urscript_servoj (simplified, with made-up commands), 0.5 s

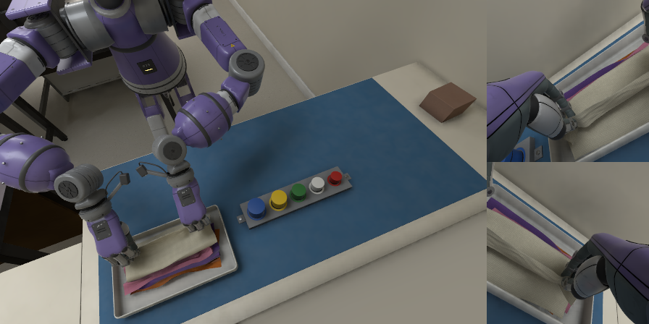R joints 119 41 -112 93 -130 50 -107, 622 -167 63, 3 -1 -100, 100 1 3, 0, tips 16 50 121, 21 62 125, 5 63 123, -13 59 121. L joints 100 20 -85 85 37 -73 72, 621 10 69, 4 0 -100, -100 -1 -4, 0, tips 18 -44 123, 21 -58 124, 5 -49 125, -13 -50 122. Torso joints 408. Base. Camera 869 113 674, -53 12 -84, 35 93 -9
right: servoj([2.0699, 0.7085, -1.9516, 1.6173, -2.2776, 0.8747, -1.8713])
right: rq_move(255)
right: set_thumb([0.016, 0.050, 0.121])
right: set_index([0.021, 0.062, 0.125])
right: set_middle([0.005, 0.063, 0.123])
right: set_ring([-0.013, 0.059, 0.121])
left: servoj([1.7525, 0.3464, -1.4780, 1.4808, 0.6402, -1.2686, 1.2518])
left: rq_move(255)
left: set_thumb([0.018, -0.044, 0.123])
left: set_index([0.021, -0.058, 0.124])
left: set_middle([0.005, -0.049, 0.125])
left: set_ring([-0.013, -0.050, 0.122])
set_torso([0.408])
set_base([0.000, 0.000, 0.0000])

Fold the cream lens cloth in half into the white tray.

right: servoj([2.0340, 0.6837, -1.9594, 1.5689, -2.2740, 0.8519, -1.8816])
right: set_thumb([0.018, 0.061, 0.116])
right: set_index([0.020, 0.048, 0.120])
right: set_middle([0.005, 0.063, 0.124])
left: servoj([1.7398, 0.3259, -1.5034, 1.4257, 0.6539, -1.2335, 1.2445])
left: set_thumb([0.017, -0.060, 0.115])
left: set_index([0.020, -0.049, 0.121])
left: set_middle([0.005, -0.042, 0.122])
set_torso([0.409])
